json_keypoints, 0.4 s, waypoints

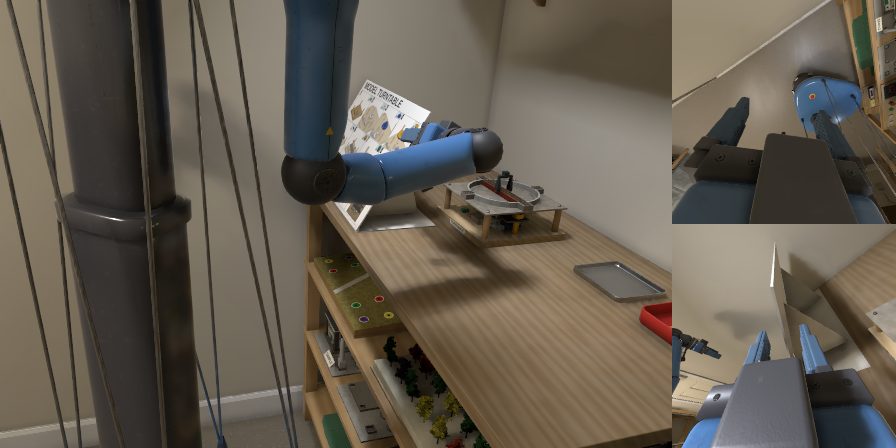R 463 -249 1067, 69 70 -18, 55 -67 -50, 44. L 338 416 974, 0 0 -100, 0 -100 0, 94. Base. Camera -678 -551 1367, 85 36 -39, 40 -92 4
{"right": {"points": [379.9, -333.0, 1088.9, 445.3, -227.5, 1083.1, 480.6, -270.9, 1051.0]}, "left": {"points": [337.6, 415.9, 1094.2, 337.6, 359.1, 974.1, 337.7, 473.1, 974.4]}, "base": [0.0, 0.0, 0.000]}

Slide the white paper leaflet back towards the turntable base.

{"right": {"points": [402.9, -307.7, 1082.0, 469.3, -202.9, 1076.1, 504.1, -246.6, 1044.0]}, "left": {"points": [337.6, 416.0, 1094.4, 337.6, 359.2, 974.3, 337.7, 473.2, 974.5]}, "base": [0.1, -0.1, 0.001]}
